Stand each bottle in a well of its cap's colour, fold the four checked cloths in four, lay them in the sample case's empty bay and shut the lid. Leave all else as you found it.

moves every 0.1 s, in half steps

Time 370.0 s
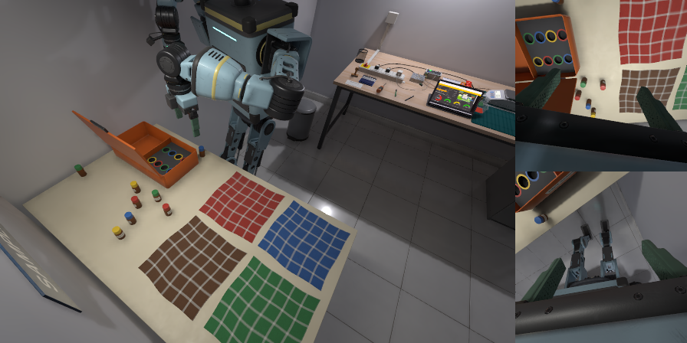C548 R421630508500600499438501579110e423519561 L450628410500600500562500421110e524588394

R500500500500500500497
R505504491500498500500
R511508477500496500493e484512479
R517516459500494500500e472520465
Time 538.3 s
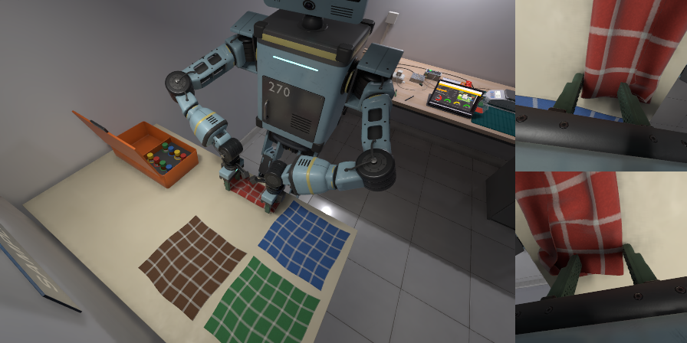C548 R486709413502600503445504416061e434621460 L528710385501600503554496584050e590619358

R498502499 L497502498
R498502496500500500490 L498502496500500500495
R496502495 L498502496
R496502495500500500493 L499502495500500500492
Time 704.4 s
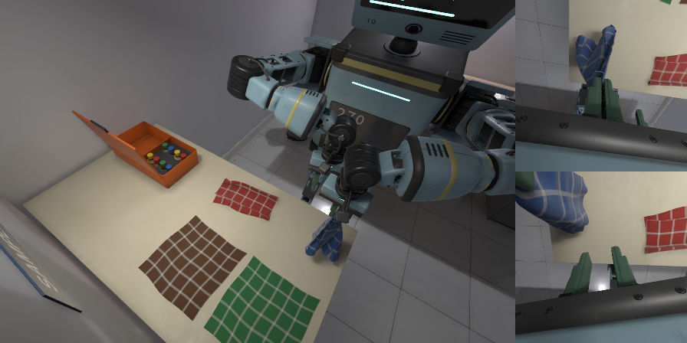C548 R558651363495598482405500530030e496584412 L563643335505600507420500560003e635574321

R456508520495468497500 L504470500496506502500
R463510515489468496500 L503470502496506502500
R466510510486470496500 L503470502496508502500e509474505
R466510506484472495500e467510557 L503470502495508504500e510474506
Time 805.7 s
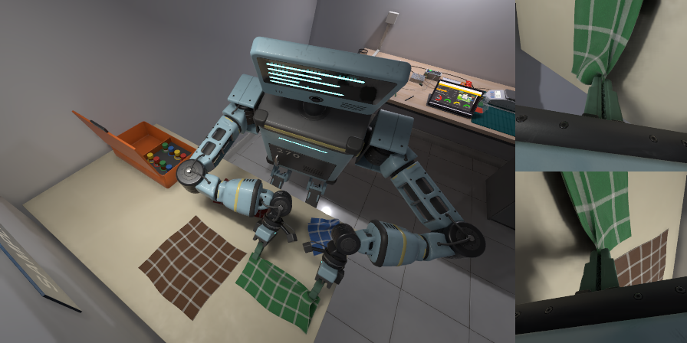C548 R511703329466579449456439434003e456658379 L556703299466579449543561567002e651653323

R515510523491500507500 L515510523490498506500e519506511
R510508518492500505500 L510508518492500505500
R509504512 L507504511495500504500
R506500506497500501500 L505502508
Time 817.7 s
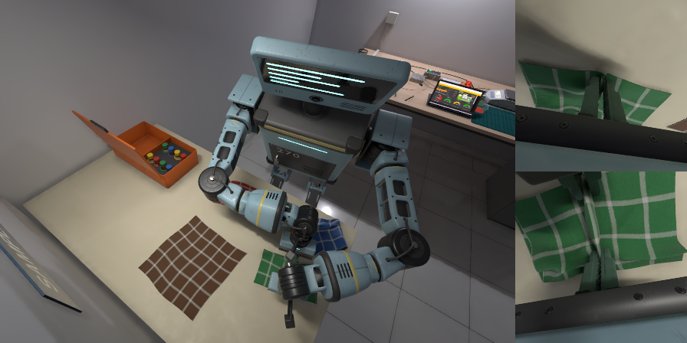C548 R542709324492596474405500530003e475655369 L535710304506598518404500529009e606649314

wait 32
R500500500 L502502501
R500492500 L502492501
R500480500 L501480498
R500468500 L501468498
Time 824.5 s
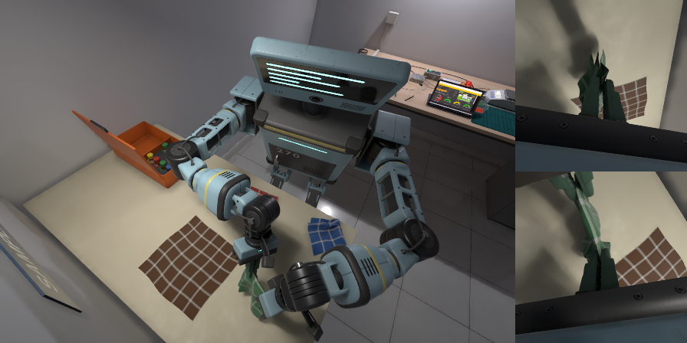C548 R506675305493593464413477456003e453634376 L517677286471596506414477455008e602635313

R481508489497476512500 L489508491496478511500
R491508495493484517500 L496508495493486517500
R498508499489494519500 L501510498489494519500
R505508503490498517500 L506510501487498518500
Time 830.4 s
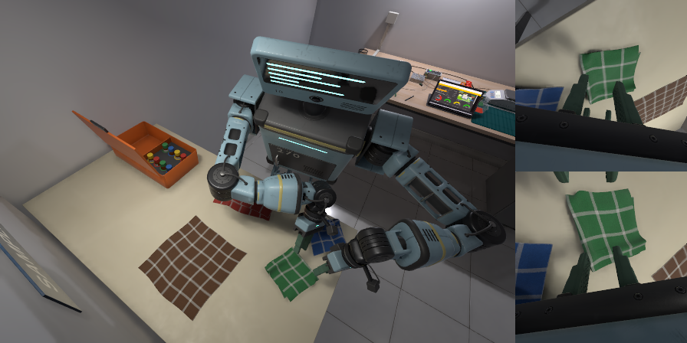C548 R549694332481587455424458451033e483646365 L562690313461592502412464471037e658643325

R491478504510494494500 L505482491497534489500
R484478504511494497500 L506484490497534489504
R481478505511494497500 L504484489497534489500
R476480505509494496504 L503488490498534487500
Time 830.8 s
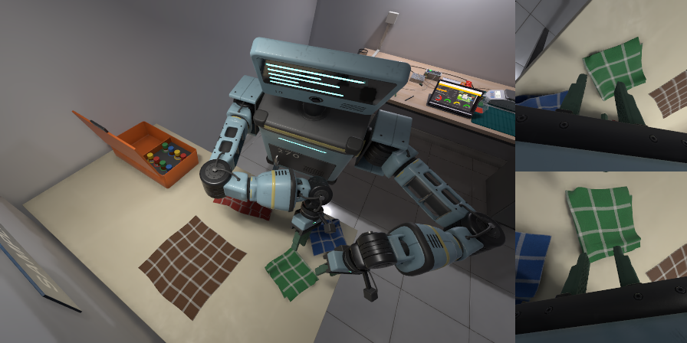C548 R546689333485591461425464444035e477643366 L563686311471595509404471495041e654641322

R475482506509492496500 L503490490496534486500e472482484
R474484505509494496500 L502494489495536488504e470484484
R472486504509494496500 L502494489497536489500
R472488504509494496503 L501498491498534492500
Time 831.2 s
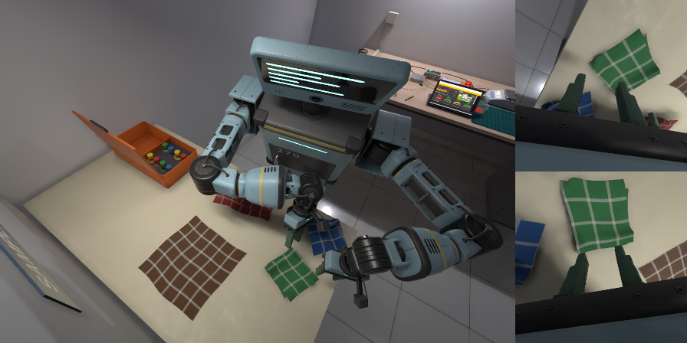C548 R540685335490594467427470438039e470642368 L563684309483598514405480522045e647639319

R473488503509494496500 L498500492496534495500
R471490502509494496500 L497500494495536497500
R471494502511494497500 L495500492494536499500
R472496500511492497504 L496500491496536500503
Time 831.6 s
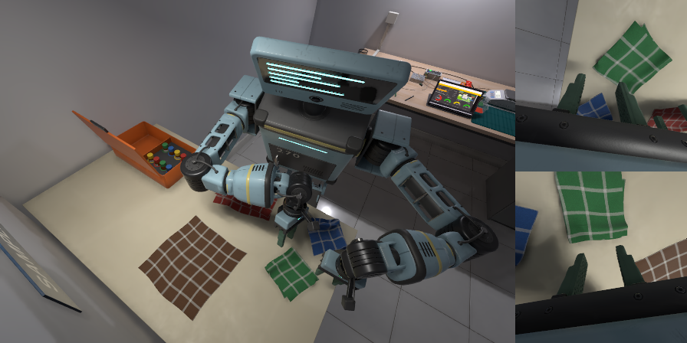C548 R534683335494596473430477433042e463641371 L563684307489598514413483547045e643638317

R474500496510490499500 L496500491496536500500
R475502495507488500500 L496500491496536500500
R474500494507488500500 L495502492495536501500
R472500493509488501500 L495502492495534501500
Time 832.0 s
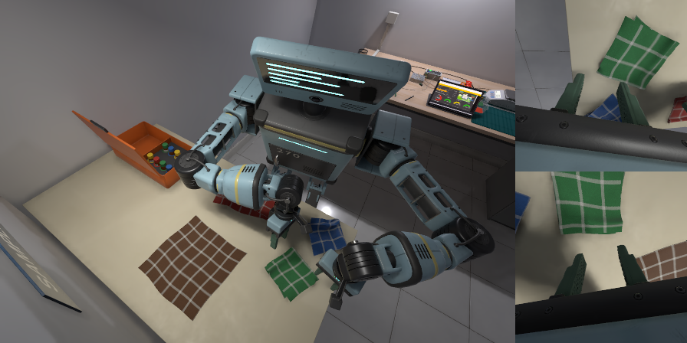C548 R529683334497598478435482426046e459641373 L562684305492599514427485567048e640638316

R473500491509488501500 L497500494496536500500
R474502489507488500503 L496500491496536500500
R472502488507488500500 L496500491495536501503
R471502485506488501500 L495500492493536500500
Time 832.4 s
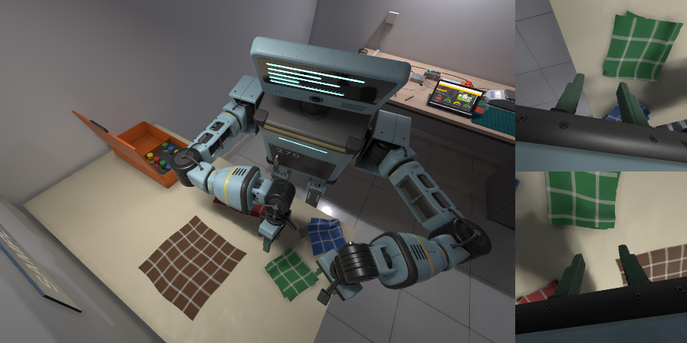C548 R522683332499599485443487419049e455641375 L561684303495599511451488586048e638638315

R471500485506488501500 L493500491494536499500
R472500484507490500500 L493500491496536500500
R472502484507490500500 L494500490496536500500
R475502483506490501500 L494500490495536501500e490490497
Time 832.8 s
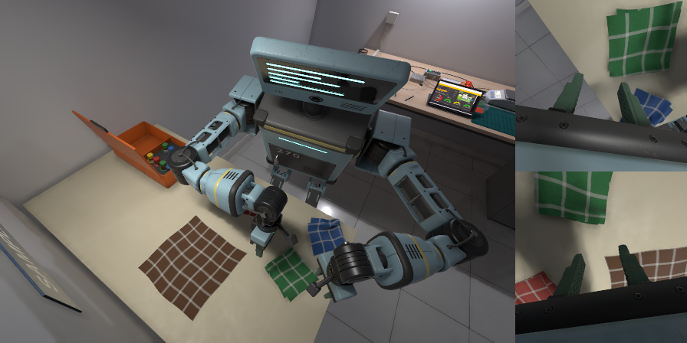C548 R516683328500599490450491414049e453641377 L560684301498600508477492597051e635638314

R475502483506490501503 L493500491495536501500
R473500482507490500500 L495500492496534500500
R473502482507490500500 L495500492496534500500
R476502481506490501500 L493500491496536500503
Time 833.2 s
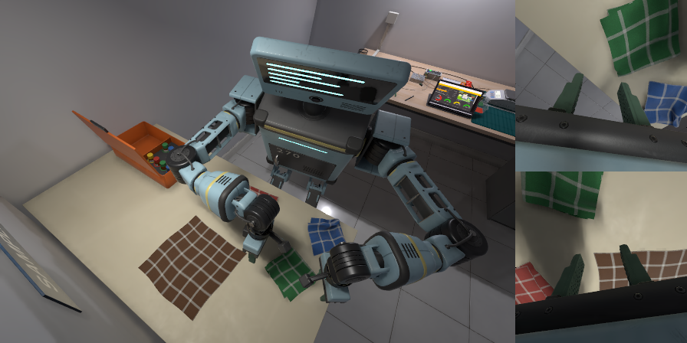C548 R510684325500600495457496410052e452640377 L558684299500600505503495600051e633637314

R479502481506490501500 L492500490496536500500
R479502481504490500500 L492500493496532500500
R481502484504492500500 L494500494497526501500
R486502489 L496500495497520501500
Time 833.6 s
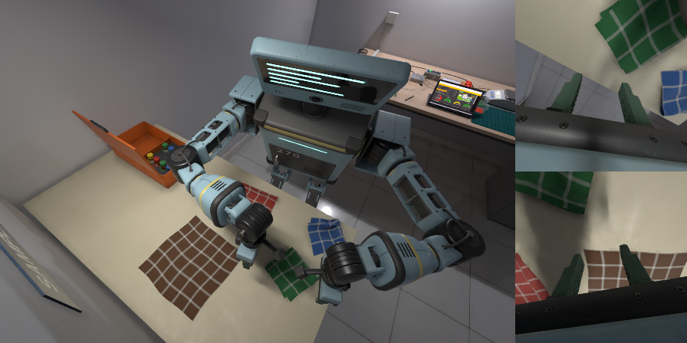C548 R506684321500600499463499407052e453640377 L557684298500600502527498596054e631637313

R491502492502496501500 L498500496497514501500
R494502494 L497500498497510501500
L498500499
hold
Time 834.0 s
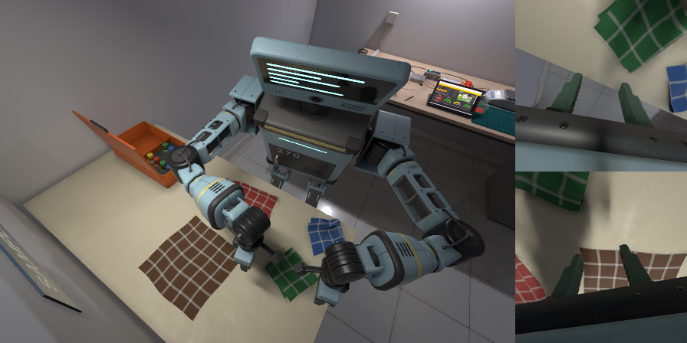C548 R504684319500600500465500406052e453640376 L556684297500600500535500594054e631637313

hold
B500500495
B500500482
B500500464
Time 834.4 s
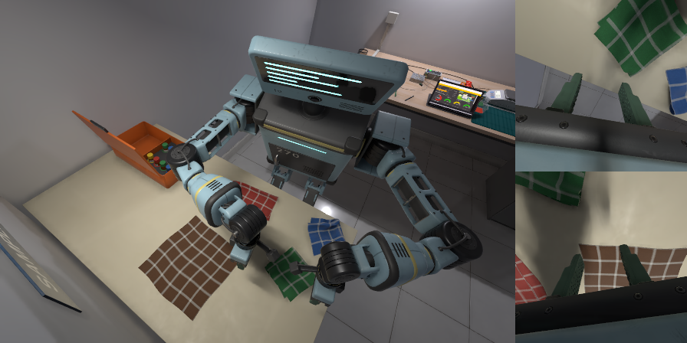C548 R501684321500600500462500408052e452640379 L552684298500600500538500592054e628637312

B500500449
B500500442
B500500443
B500500451
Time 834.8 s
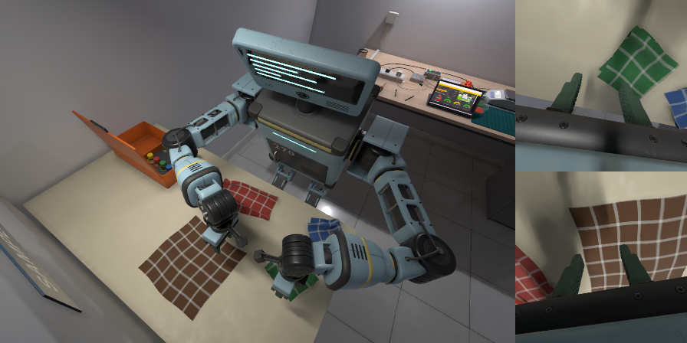C548 R482684334500600500447500415052e444640398 L528684302500600500553500585054e607637303

B500500466
B500500484
hold
hold
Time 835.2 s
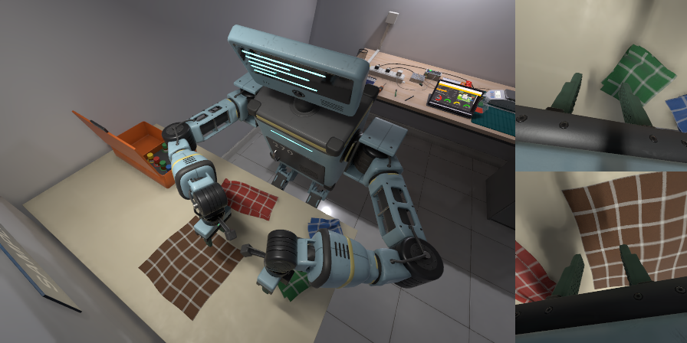C548 R477684338500600500443500418052e442640406 L522684303500600500557500582054e598637301

hold
hold
hold
R487504502 L486504504
R470508503 L470508508
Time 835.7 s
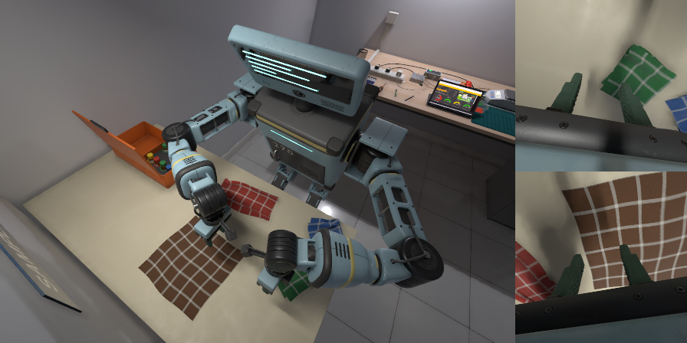C548 R477685337500600500443500418052e442640406 L522685303500600500557500582054e598637301

R449512507 L453512512
R437514509500498500500 L441514514500498500500
R431516511 L433516516
R429518510 L429518518
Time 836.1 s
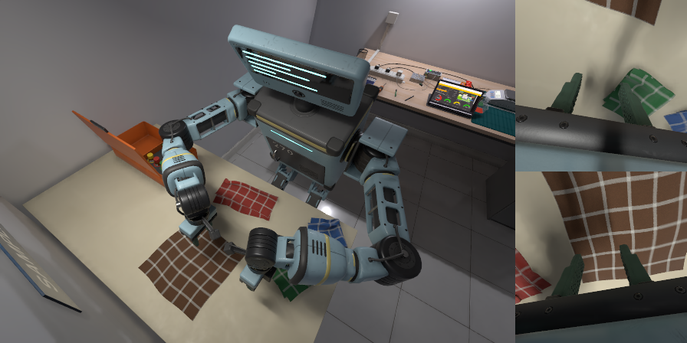C548 R466687339500600500444500417052e437641411 L511687306500600500556499583054e586638302

R429518510500498500500 L429518518
R428518511 L429518518
R428518511 L432518518499498502500
R432516509500500500500 L434516517
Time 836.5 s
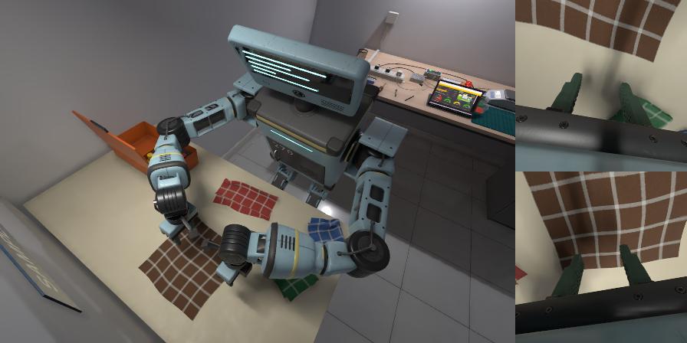C548 R449692342500600500445500417052e433643417 L494692310500600500555500583054e570640307

R442514508 L444514513
R452512507500498500500e492498514 L453512512
R465510505e494496510 L465508508
R476504502e497496501 L475504506
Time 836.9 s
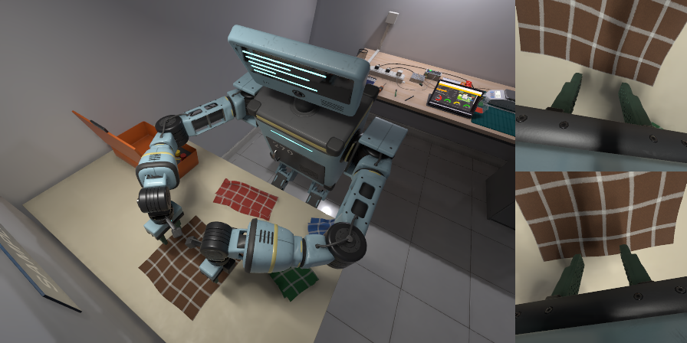C548 R438694343500600500445500416052e432643420 L483694313500600500555500583054e560641313

R487502502 L486502504
hold
hold
hold
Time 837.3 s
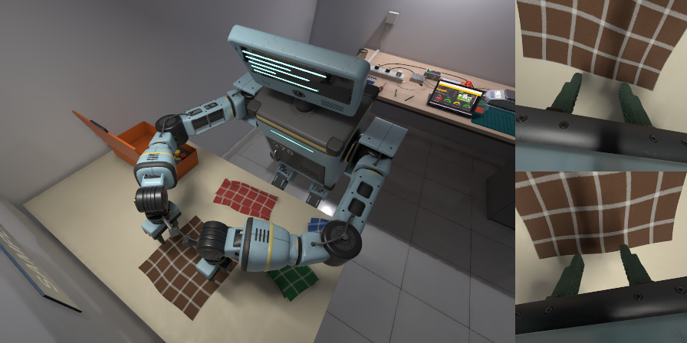C548 R436695343500600500445500416052e431643421 L482694313500600500555500583054e559641314

R495516504500502500500 L493518496500502500500
R490534508500506500500 L485536494500504500500
R490548508500508500500 L482552494500508500500
R494552506500508500500 L487554495500508500500
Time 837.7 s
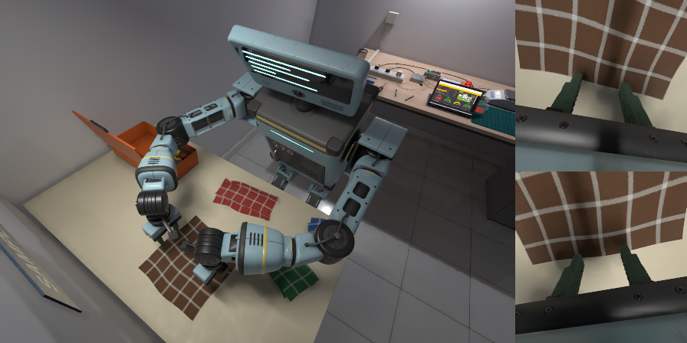C548 R434702345500600500442500419052e431646422 L479703312500600500559500581054e556644316

R498544503 L492548498500506500500
R499532502500502500500 L498534499
R500516500 L500518500
R500506500
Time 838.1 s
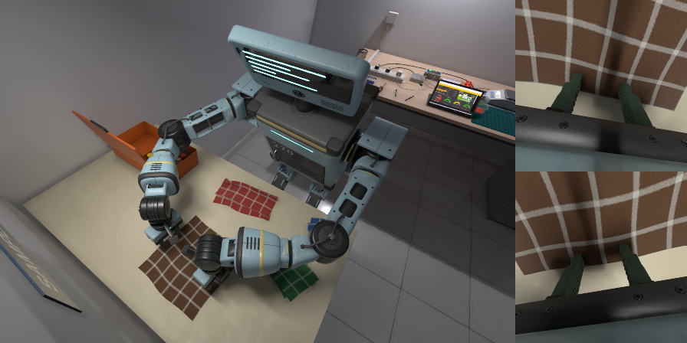C548 R434708345500600500440500420052e432649422 L478709312500600500560500580054e555647317

hold
hold
R500502500 L500504500
R500508500 L500510500
R500512500 L500512500
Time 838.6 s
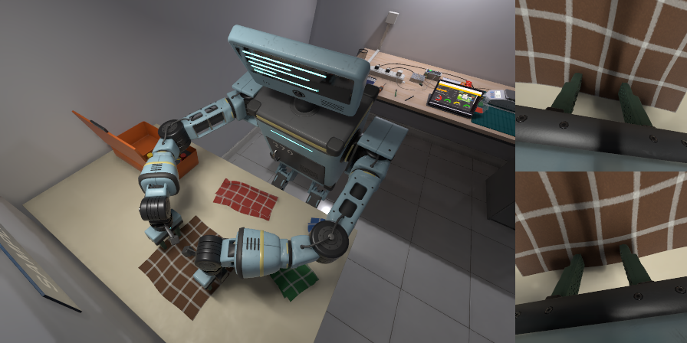C548 R434709345500600500440500420052e432650422 L478710312500600500560500580054e555648318

R500510500 L500510500
R500508500 L500508500
hold
hold
R500510500
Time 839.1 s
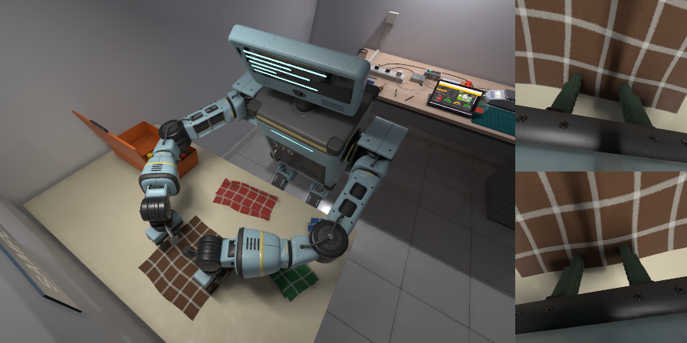C548 R434709345500600500440500420052e432650422 L478711312500600500560500580054e555648318

R500508500500500500496 L500508500500500500494
hold
L500508500500500500490
hold
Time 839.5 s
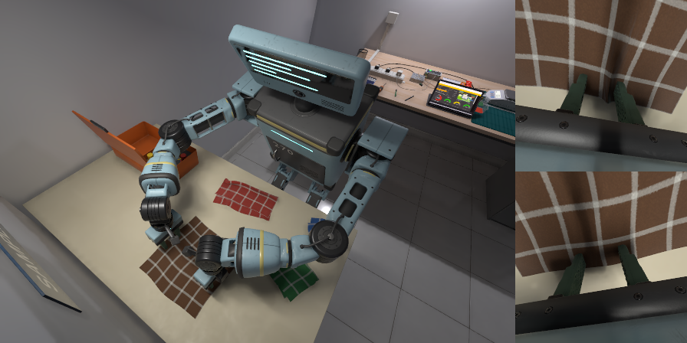C548 R434709345500600499440499420048e432650422 L478711312500600500560500580040e555648318

R500508500500500500494 L500506500500500500504
hold
hold
hold
R499508502503500499496 L499508497500500500494
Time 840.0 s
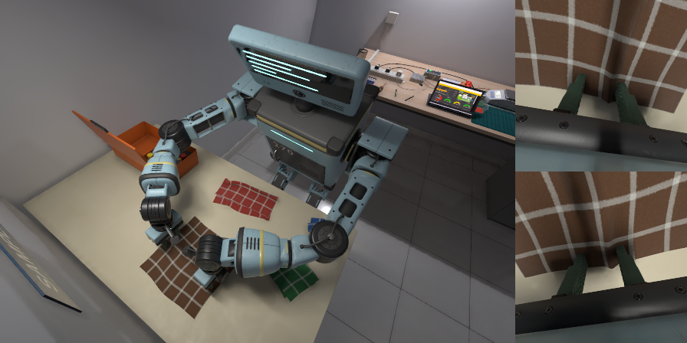C548 R434709345500600499440499420043e432650422 L478711312500600499560501580044e555648318

hold
R498508499500500500500
L500506500
R499508502500500500494 L500506500500500500496
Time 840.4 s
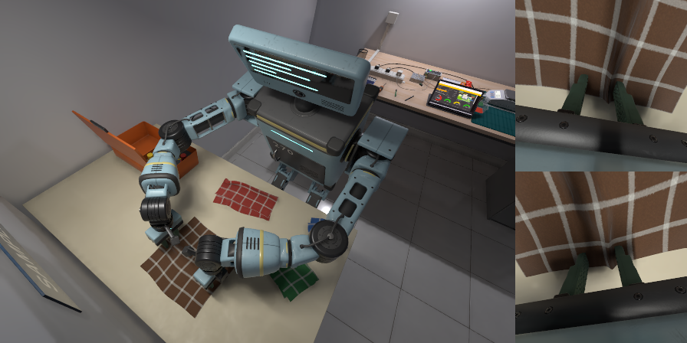C548 R434709345500600500440500420039e432650422 L478711312500600499560501580038e554648318

hold
L499508497
hold
R499510502502500501496 L501508498500498500494
